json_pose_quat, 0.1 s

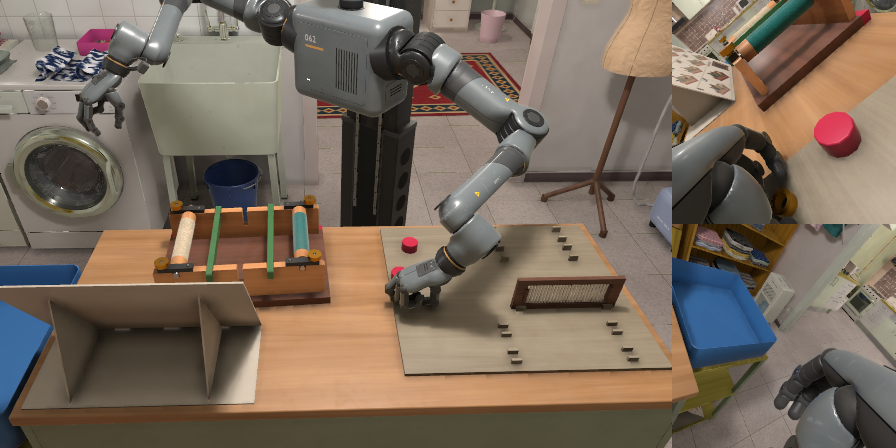R 562 -380 221, 0 0 -100, 95 -30 0, 37, tips 17 20 123, 26 74 125, 6 74 124, -13 40 66. L 438 457 7, 1 0 -100, -63 78 -1, 20, tips 17 -21 107, 26 -71 109, 6 -44 75, -13 -40 66. Base. Camera 1204 821 839, -64 -48 -60, -60 80 1
{"right": {"position": [0.562, -0.380, 0.221], "rotation": [0.001, -0.807, -0.591, -0.002], "gripper": 0.037, "thumb": [0.017, 0.020, 0.123], "index": [0.026, 0.074, 0.125], "middle": [0.006, 0.074, 0.124], "ring": [-0.013, 0.040, 0.066]}, "left": {"position": [0.438, 0.457, 0.007], "rotation": [0.002, -0.335, 0.942, -0.002], "gripper": 0.020, "thumb": [0.017, -0.021, 0.107], "index": [0.026, -0.071, 0.109], "middle": [0.006, -0.044, 0.075], "ring": [-0.013, -0.040, 0.066]}, "base": [0.000, 0.000, 0.000]}

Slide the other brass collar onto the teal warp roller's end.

{"right": {"position": [0.563, -0.379, 0.221], "gripper": 0.038, "thumb": [0.017, 0.019, 0.123], "index": [0.026, 0.073, 0.125]}, "left": {"position": [0.438, 0.457, 0.006], "gripper": 0.013, "thumb": [0.017, -0.026, 0.107], "index": [0.026, -0.066, 0.109], "middle": [0.006, -0.043, 0.075], "ring": [-0.013, -0.040, 0.067]}}
